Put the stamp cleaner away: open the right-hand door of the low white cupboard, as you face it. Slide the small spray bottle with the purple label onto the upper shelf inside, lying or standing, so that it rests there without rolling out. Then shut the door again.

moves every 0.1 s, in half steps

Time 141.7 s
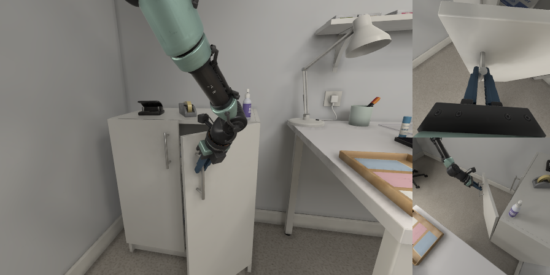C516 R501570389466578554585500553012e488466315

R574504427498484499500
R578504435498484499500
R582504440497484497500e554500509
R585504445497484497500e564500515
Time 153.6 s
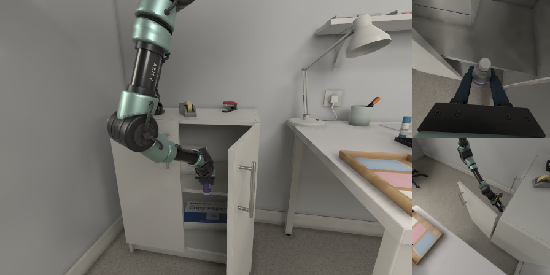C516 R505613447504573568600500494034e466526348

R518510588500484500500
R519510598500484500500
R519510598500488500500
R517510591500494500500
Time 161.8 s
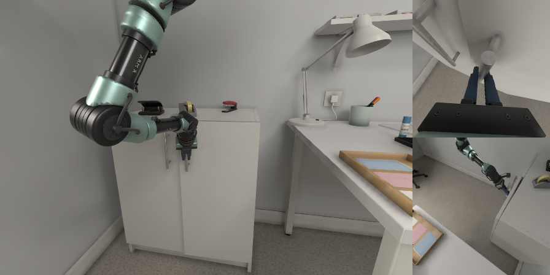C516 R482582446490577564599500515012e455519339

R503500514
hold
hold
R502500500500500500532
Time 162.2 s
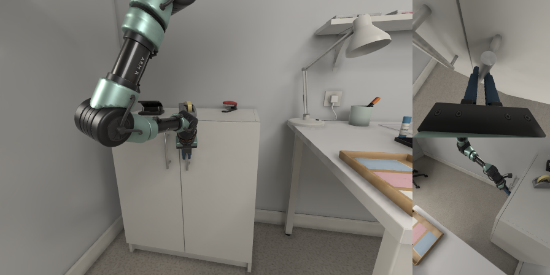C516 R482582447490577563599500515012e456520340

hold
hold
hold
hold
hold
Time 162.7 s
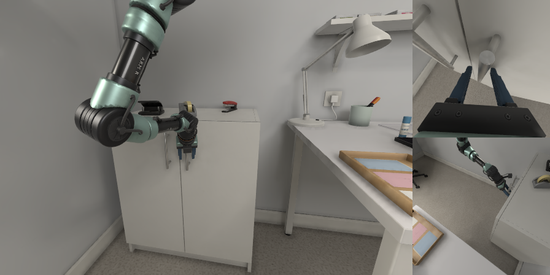C516 R483582447491577563599500514044e456520340

R499490490
R503472472
R506458451500500500509
R509452432e480466445
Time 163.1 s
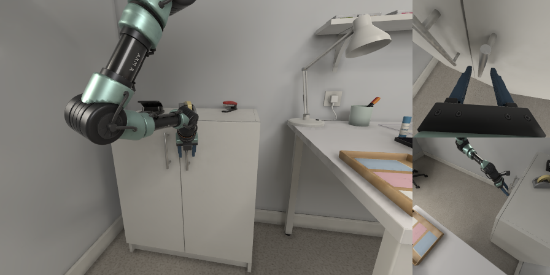C516 R484576442491577564599500514051e453517336

R511460423500500500517
R510474427
R507488449
R505496478
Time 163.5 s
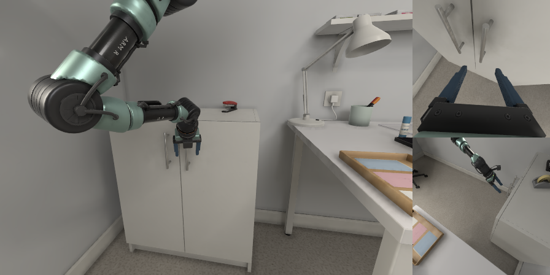C516 R485570427491577564599500514068e450509325

hold
hold
hold
hold
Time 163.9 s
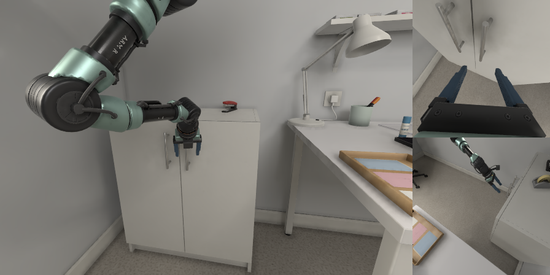C516 R486570426491577564599500514068e450509324

hold
hold
hold
hold
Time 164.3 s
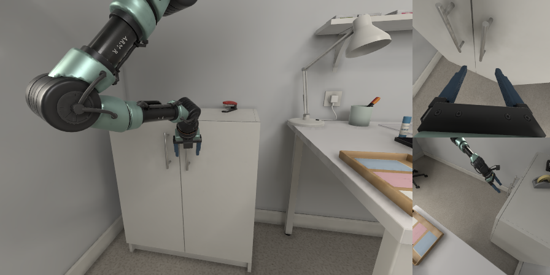C516 R486570426491577564599500514068e450509324

done
